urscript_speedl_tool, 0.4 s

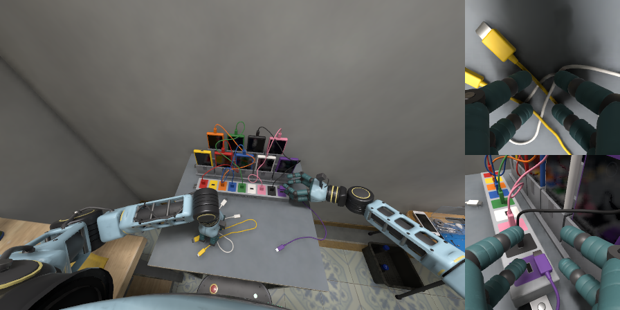R 226 544 329, -81 35 47, 50 -2 87, 32, tips 19 -25 131, 19 24 131, -19 24 131, -19 -25 131. L -68 603 170, 0 100 0, 32 0 95, 20, tips 19 18 131, 19 -18 131, -19 -17 131, -19 18 131. Base. Camera 623, 0 75 67, 100 0 0

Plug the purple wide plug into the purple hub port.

speedl(in_tool([-0.003, -0.001, 0.002, 0.00, 0.00, 0.00]), a=5) # right
rq_move(181) # right
set_thumb([0.000, 0.000, 0.000]) # right
set_index([0.000, 0.000, 0.000]) # right
set_middle([0.000, 0.000, 0.000]) # right
set_ring([0.000, 0.000, 0.000]) # right
speedl(in_tool([0.000, 0.000, 0.000, 0.00, 0.00, 0.00]), a=5) # left
rq_move(211) # left
set_thumb([0.000, 0.000, 0.000]) # left
set_index([0.000, 0.000, 0.000]) # left
set_middle([0.000, -0.002, -0.003]) # left
set_ring([0.000, 0.000, 0.000]) # left
set_base([0.000, 0.000, 0.000])
